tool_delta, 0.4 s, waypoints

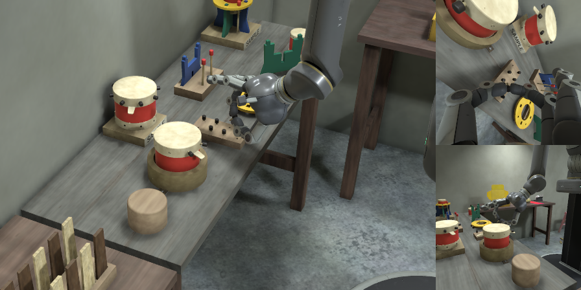R 64 931 1402, -58 69 43, -25 -66 71, 3, tips 0 -15 157, 30 97 176, 0 12 159, -30 97 176. Camera 1021, 2 58 81, 100 -3 0

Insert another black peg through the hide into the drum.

R534489486497549506497t500511494i500500500m500481489r500500500
